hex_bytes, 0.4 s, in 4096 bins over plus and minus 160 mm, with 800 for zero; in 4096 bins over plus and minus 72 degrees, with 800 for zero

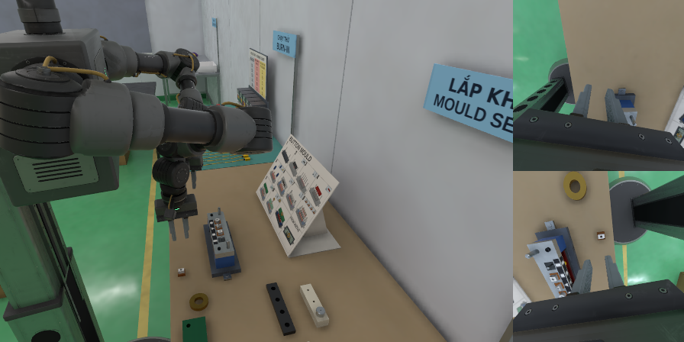R -225 593 729, 0 100 0, -95 0 -31, 25. L -251 583 1004, 0 100 0, 100 0 0, 26. Base. Camera 728, 0 46 89, 100 0 0

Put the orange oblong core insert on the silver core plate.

7FA802804800800800C69800800800800800800C2E738808770
